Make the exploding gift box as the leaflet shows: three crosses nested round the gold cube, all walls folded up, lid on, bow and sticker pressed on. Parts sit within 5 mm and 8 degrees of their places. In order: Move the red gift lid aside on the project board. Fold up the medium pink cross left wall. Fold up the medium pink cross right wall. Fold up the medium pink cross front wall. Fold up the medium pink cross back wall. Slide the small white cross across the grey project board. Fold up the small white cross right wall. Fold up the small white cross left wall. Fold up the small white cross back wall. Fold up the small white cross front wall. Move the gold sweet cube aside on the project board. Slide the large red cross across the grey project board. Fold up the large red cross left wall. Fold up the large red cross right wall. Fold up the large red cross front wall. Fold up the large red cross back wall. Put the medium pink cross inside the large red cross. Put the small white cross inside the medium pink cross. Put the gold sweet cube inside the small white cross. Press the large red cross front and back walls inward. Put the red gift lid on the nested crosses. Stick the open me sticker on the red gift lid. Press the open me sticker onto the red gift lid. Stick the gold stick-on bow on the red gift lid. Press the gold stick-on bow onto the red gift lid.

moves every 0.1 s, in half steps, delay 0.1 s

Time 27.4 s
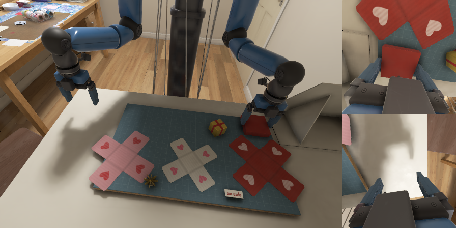C547 R424621375500600500401500511094e464575443 L595627362500600500401500511094e576576439

R554512427500448500500 L490486494
R566514412500436500500 L488494491
R567514411500434500500 L488494491
R567514411499436498500 L489494492
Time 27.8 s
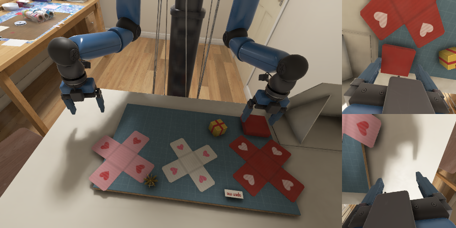C547 R434623362500600501403500477083e463574436 L593623360500600500401500511094e576576438

R566514412499436498500 L487494493
R566514412497434499500 L487494493
R565512414497436499500 L489492492
R553510430500450500500 L492494493
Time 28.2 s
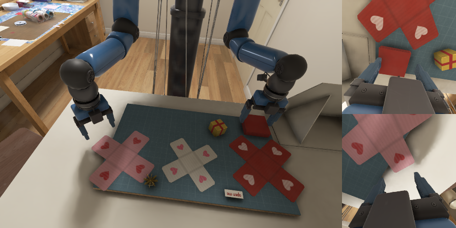C547 R449627343500600501426500433081e463570421 L590622359500600500401500511094e576576436

R538506449500464500500 L493496495
R520502473497480499500
hold
hold
